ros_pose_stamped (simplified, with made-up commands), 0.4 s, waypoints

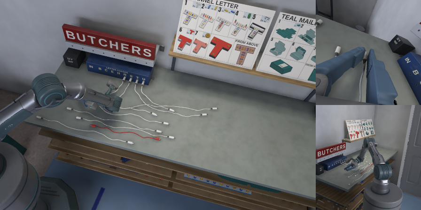R 534 -276 69, 38 86 -35, 93 -34 17, 10. Base. Camera -294 -729 1255, 57 1 -82, 12 -99 7
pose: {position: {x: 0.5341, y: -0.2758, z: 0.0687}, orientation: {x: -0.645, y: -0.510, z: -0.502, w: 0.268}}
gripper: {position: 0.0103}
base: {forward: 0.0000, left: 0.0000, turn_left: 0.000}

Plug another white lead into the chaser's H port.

pose: {position: {x: 0.5667, y: -0.3366, z: 0.0789}, orientation: {x: -0.741, y: -0.359, z: -0.546, w: 0.154}}
gripper: {position: 0.0000}
base: {forward: -0.0001, left: 0.0001, turn_left: 0.000}
